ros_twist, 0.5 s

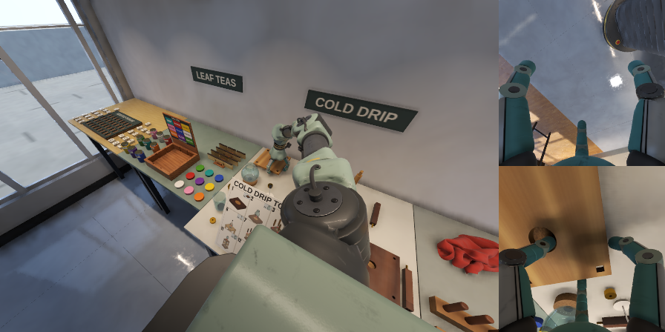R 324 -738 30, 3 -3 -100, -70 71 -4, 89, tips 0 -53 147, 46 27 147, -45 26 147. L 96 538 373, 0 0 -100, 0 -100 0, 142, tips 0 82 147, 71 -41 147, -71 -41 147. Base. Head -57 43. Camera 70 -70 697, 40 -61 -69, -84 -55 0

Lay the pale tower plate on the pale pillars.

right_twist: {linear: {x: 0.000, y: 0.001, z: -0.001}, angular: {x: 0.00, y: 0.00, z: 0.00}}
right_gripper: {position: 0.064}
right_thumb: {thumb_x: 0.000, thumb_y: 0.046, thumb_z: -0.008}
right_index: {index_x: -0.057, index_y: -0.035, index_z: -0.014}
right_middle: {middle_x: 0.059, middle_y: -0.033, middle_z: -0.014}
left_twist: {linear: {x: 0.000, y: 0.000, z: 0.000}, angular: {x: 0.00, y: 0.00, z: 0.00}}
left_gripper: {position: 0.142}
left_thumb: {thumb_x: 0.000, thumb_y: 0.000, thumb_z: 0.000}
left_index: {index_x: 0.000, index_y: 0.000, index_z: 0.000}
left_middle: {middle_x: 0.000, middle_y: 0.000, middle_z: 0.000}
cmd_vel: {linear: {x: 0.000, y: 0.000}, angular: {z: 0.000}}
head: {pan: 0.00, tilt: 0.00}
